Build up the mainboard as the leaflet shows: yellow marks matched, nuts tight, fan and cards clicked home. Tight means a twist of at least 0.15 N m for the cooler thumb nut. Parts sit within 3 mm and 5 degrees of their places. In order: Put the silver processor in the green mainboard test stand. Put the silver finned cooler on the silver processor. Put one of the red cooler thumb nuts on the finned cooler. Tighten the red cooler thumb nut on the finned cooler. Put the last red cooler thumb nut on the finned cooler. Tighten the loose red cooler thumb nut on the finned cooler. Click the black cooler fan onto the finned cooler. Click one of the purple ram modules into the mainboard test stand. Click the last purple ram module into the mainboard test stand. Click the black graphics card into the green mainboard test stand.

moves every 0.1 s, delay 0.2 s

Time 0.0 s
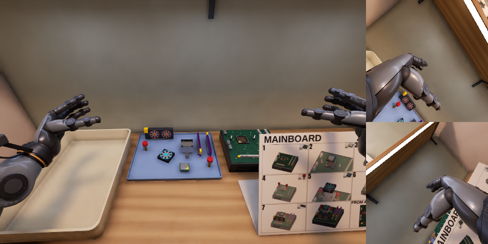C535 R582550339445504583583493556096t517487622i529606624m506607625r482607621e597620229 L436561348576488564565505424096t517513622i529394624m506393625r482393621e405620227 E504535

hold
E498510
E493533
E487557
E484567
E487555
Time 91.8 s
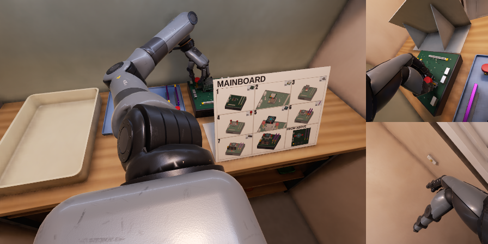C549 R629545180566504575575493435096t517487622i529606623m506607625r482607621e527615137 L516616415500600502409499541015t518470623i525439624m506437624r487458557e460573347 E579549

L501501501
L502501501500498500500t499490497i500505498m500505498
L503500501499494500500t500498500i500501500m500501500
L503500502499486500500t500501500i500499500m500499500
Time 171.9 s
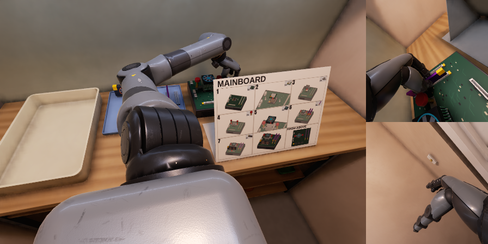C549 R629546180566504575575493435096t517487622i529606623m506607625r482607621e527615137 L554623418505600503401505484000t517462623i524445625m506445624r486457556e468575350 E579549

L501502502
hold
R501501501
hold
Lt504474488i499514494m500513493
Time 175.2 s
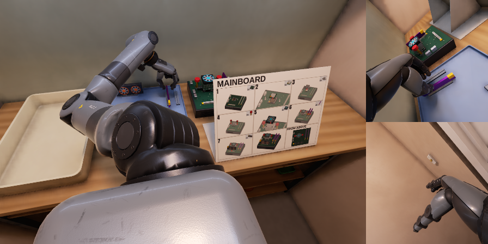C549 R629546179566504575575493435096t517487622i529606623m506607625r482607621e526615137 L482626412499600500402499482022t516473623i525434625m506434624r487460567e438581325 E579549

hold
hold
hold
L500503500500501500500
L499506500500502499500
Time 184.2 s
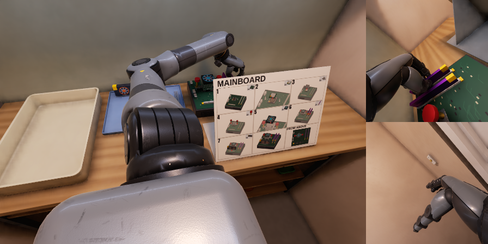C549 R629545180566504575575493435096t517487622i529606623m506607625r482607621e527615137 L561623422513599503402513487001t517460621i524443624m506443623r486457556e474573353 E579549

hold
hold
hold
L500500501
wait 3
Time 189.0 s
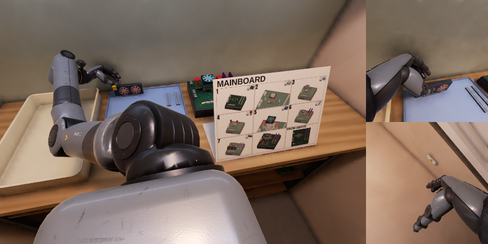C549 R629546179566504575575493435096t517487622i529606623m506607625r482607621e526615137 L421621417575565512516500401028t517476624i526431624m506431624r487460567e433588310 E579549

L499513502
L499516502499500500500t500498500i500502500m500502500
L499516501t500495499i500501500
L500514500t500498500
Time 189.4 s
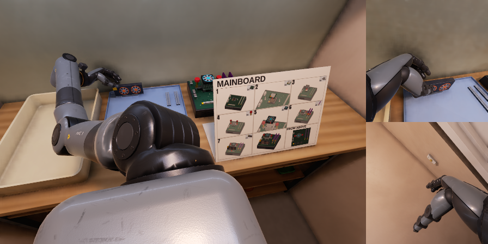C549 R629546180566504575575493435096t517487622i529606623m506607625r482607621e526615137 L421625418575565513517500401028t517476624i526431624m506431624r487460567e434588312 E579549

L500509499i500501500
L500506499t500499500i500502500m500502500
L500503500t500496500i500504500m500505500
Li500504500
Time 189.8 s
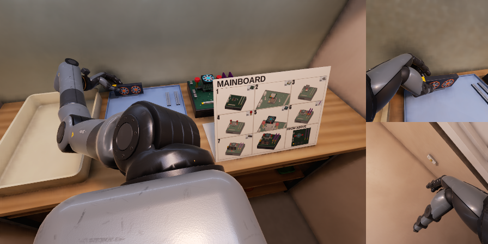C549 R629546179566504575575493435096t517487622i529606623m506607625r482607621e526615137 L420630418575565512517499401024t517473624i525432624m506433624r487460567e435589314 E579549

Lt500496500i500504500m500505500
Lt500496500i500504500m500505500
Lt500496500i500504500m500505500
Lt500501500i500504500m500500499
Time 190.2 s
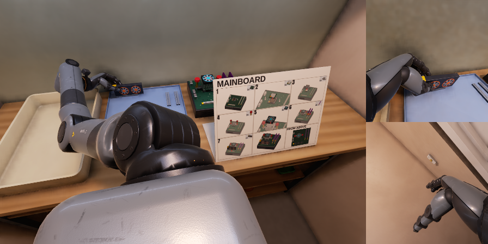C549 R629546179566504575575493435096t517487622i529606623m506607625r482607621e526615137 L420631418575565512517499401015t517469624i525437624m506438625r487460567e435589314 E579549

Lm500499499
Lt502485496i500505498m500507497r500500499
Lt503470489i499511496m500514495r500500497
L500499500t505462482i499516493m500518492
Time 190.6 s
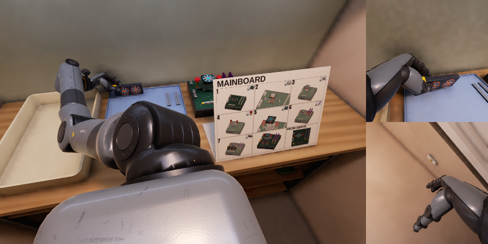C549 R629546179566504575575493435096t517487622i529606623m506607625r482607621e526615137 L420631418575565512517499401012t517469624i525440625m506440624r487460566e435589314 E579549

L500492500t505465483i499517493m500518491r500500497
L501484500t505465483i499518492m500519490r500500497
L506474499r500500497
L513468499r500500497
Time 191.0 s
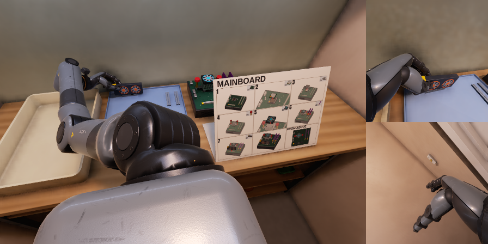C549 R629546179566504575575493435096t517487622i529606623m506607625r482607621e526615137 L421628418575565512517499401009t517466623i525440624m506440624r487460562e435589313 E579549

L525466498
L536467498r500499497
L547470497
L554474495e497506479
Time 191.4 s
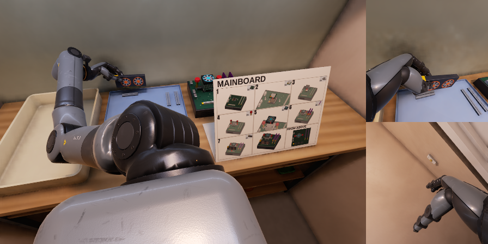C549 R629546179566504575575493435096t517487622i529606623m506607625r482607621e526615137 L429616418575565512517499401009t516466623i525440624m506440624r487460560e433590307 E579549

L558478492r500499499
L559482490
L559486489
L559489487
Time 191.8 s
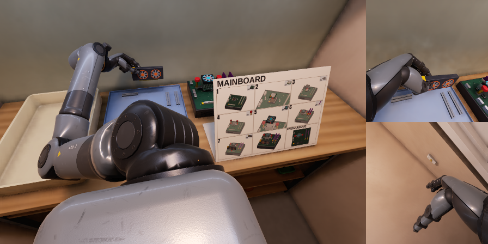C549 R629546179566504575575493435096t517487622i529606623m506607625r482607621e526615137 L456604415575565513517499402009t516466623i525440624m506440624r487458557e431593296 E579549

L560491485
L559493483
L558496482501501499500
L558499480
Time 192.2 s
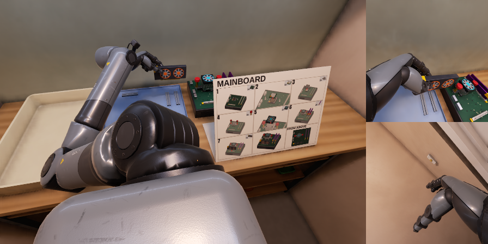C549 R629546179566504575575493435096t517487622i529606623m506607625r482607621e526615137 L479600409575565512517499401009t516466623i525440624m506440624r487458557e433596293 E579549

L557502478
L555506476
L551510476
L545515478500501499500
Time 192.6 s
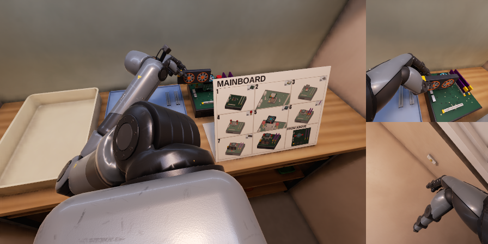C549 R629546179566504575575493435096t517487622i529606623m506607625r482607621e526615137 L504601400575565513517500401009t516466623i525440624m506440624r487458557e439603291 E579549

L534519483e510509492
L524520487e496497494
L513519492e490492496
L505515497e490491498
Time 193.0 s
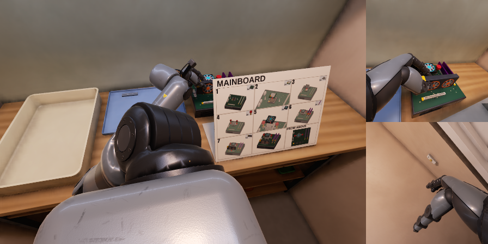C549 R629546179566504575575493435096t517487622i529606623m506607625r482607621e526615137 L521608392576564512516500401009t516466623i525440624m506440624r487458557e446610288 E579549

L501508499e493494500
Le497498500
L500500500
hold
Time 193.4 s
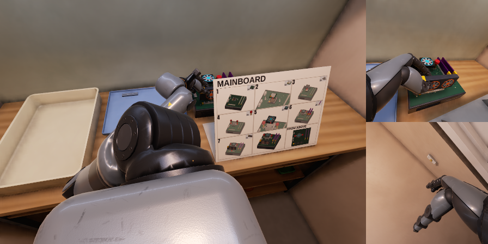C549 R629546180566504575575493435096t517487622i529606623m506607625r482607621e526614137 L524613390576564512516500401009t516466623i525440624m506440624r487458557e443607287 E579549

hold
L499503498502499499500
L498506497504499498500
L499506497
L500504499
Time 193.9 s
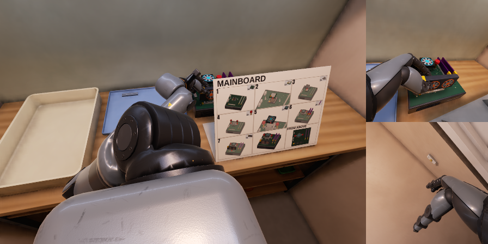C549 R629545179566504575575493435096t517487622i529606623m506607625r482607621e527615137 L524614390576563514516501401009t516466623i525440624m506440624r487458557e444608284 E579549

L500502501
L500501501
L501500500e497497502
L501500499e494494502
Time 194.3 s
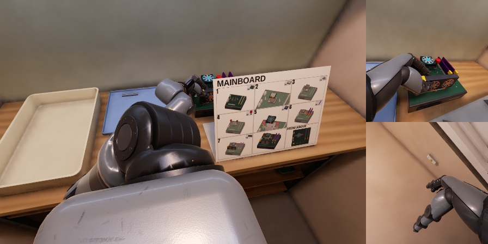C549 R629545179566504575575493435096t517487622i529606623m506607625r482607621e527615137 L524616390577563515517503401009t516466623i525440624m506440624r487458557e444609283 E579549

L500500498e493493501
L499500498e493494500
L499500499e495496501
L499500501
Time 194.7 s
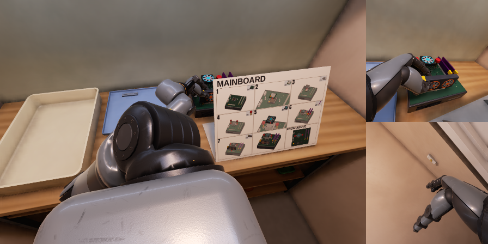C549 R629546179566504575575493435096t517487622i529606623m506607625r482607621e526615137 L524616389577563515517503401009t516466623i525440624m506440624r487458557e442607284 E579549

L499500502
L500500502
L500500500
hold
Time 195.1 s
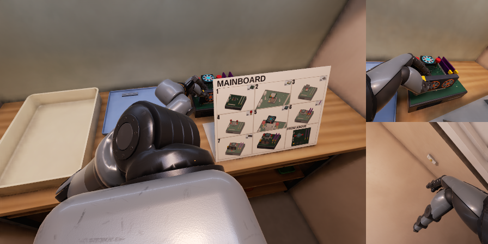C549 R629546179566504575575493435096t517487622i529606623m506607625r482607621e526615137 L524616390577563515516503401009t516466623i525440624m506440624r487458557e441606284 E579549

L500501499
L500501499t506466484m500520490r500499499
hold
hold
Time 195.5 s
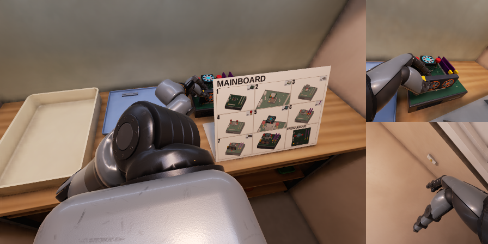C549 R629546179566504575575493435096t517487622i529606623m506607625r482607621e526615137 L524617390577563515516503401009t516466623i525440624m506440624r487458557e441606284 E579549

L500501500
L500503499
L500505499
L500507499
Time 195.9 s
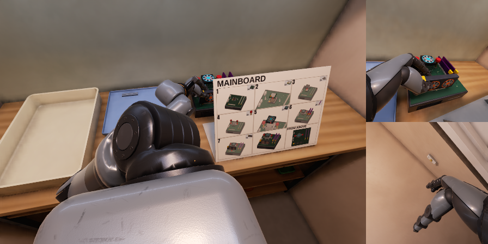C549 R629545179566504575575493435096t517487622i529606623m506607625r482607621e526615137 L524617390577563515516503401009t517466623i525440624m506441624r486457556e441606284 E579549

L500508499
L501510500
L502511500
R501500501 L502513500
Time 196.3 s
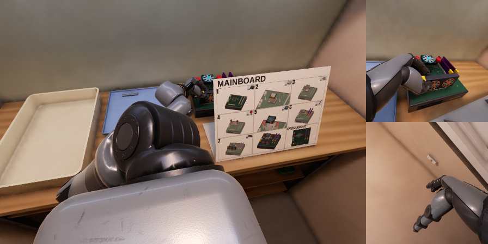C549 R629546180566504575575493435096t517487622i529606623m506607625r482607621e527615137 L524618390577562515516504401009t517466623i525440624m506440624r486457556e442606284 E579549

L502515500t504465483m500518491
R501500502 L502517500
L501519500
L501501502499500501500
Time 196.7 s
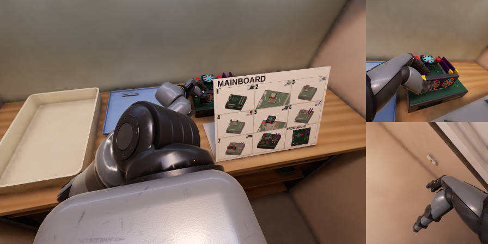C549 R629546180566504575575493435096t517487622i529606623m506607625r482607621e527615138 L524618390577561516516505401009t518465623i525439624m506440624r486457556e443607284 E579549

L501501502498500501500
hold
hold
hold
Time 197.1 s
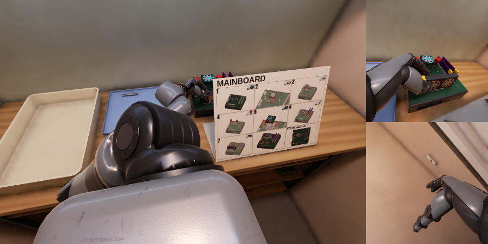C549 R629545179566504575575493435096t517487622i529606623m506607625r482607621e526615137 L524617390577562515516505401009t517466623i525439624m506440624r486457556e442606283 E579549

hold
L500500501500500500500
hold
hold
hold
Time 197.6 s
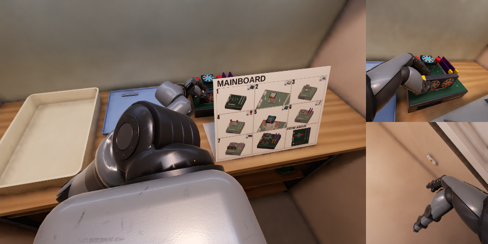C549 R629546179566504575575493435096t517487622i529606623m506607625r482607621e526615137 L524618390577562515516505401009t517466623i525439624m506440625r486457556e442606283 E579549

L500500500
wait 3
L500501500498499500500t504472488i499514495m500515493
L501502500497498500500t501489497i500506499m500506498
L501502500498499501500t500501500i500499500m500500499
Lt500501500m500499500
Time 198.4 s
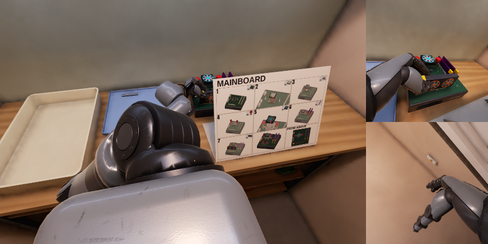C549 R629546179566504575575493435096t517487622i529606623m506607625r482607621e526615137 L524618390577562515517503401010t517466623i525439624m506440625r486457556e442606283 E579549

Lt500501500i500498500m500499500
L500500500t500502500i500498500m500498500
L497494499t500505500i500495500m500496500r500500501
R500500500 L492487499t500507500i501494500m500494500r500501505
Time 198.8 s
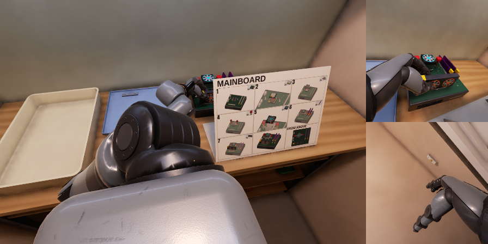C549 R629546179566504575575493435096t517487622i529606623m506607625r482607621e526615137 L524618389576563515517502402014t517468624i525437625m506437625r486457556e442607284 E579549

L485480499i500497500m500496500r500503506
L479475499t500502500r500502507
L472472499t500506500i500495500m500495500r500501505
L466470500t500511500i501489500m500489500r500500504
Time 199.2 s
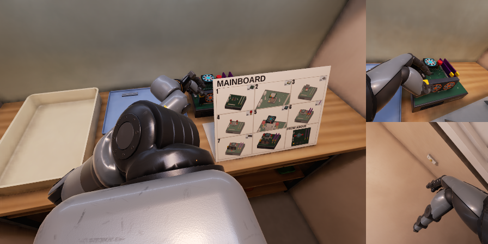C549 R629546179566504575575493435096t517487622i529606623m506607625r482607621e526615137 L519611389576563515517502402026t517475624i525432625m506432625r487459561e439603284 E579549

L462470502t500515500i501485500m500485500e478469492
L461474503t500517500i502483500m500483500e489483490
L464480504t500517500i502484500m500483500e501500491
L470486505e507509495
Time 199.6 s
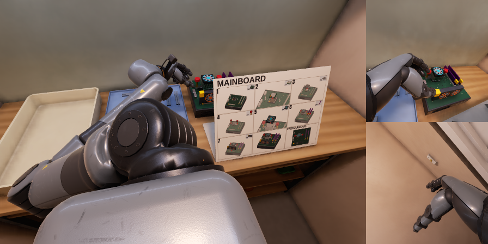C549 R629545179566504575575493435096t517487622i529606623m506607625r482607621e526614137 L504599390576563515517502402051t517487624i527419625m506419625r487460566e429591281 E579549

L478492504e508511499
L485496504e508511502
L492498502e505507502
Le502502501
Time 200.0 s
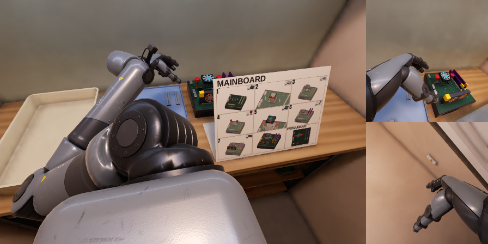C549 R629546179566504575575493435096t517487622i529606623m506607625r482607621e526615137 L491593391576563515517502402079t517501624i528406625m506405625r487460566e431594278 E579549

L500500500
hold
hold
hold
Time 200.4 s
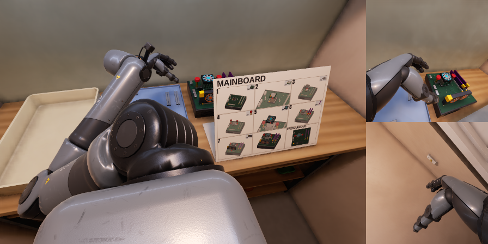C549 R629546179566504575575493435096t517487622i529606623m506607625r482607621e526615137 L491593392576563515517502402079t517501624i528406625m506405625r487460566e432595278 E579549

hold
hold
hold
hold
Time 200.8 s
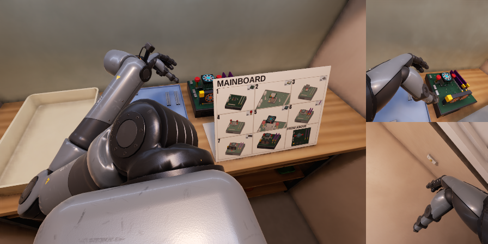C549 R629546179566504575575493435096t517487622i529606623m506607625r482607621e526615137 L491593392576563515517502402079t517501624i528406625m506405625r487460566e432595278 E579549

hold
hold
hold
hold
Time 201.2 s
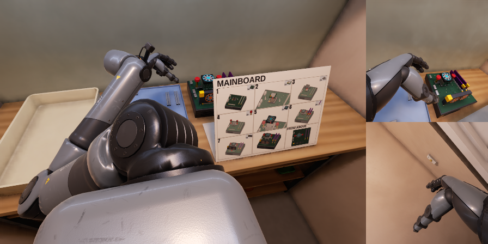C549 R629546179566504575575493435096t517487622i529606623m506607625r482607621e526615137 L491593392576563515517502402079t517501624i528406625m506405625r487460566e432595278 E579549

done
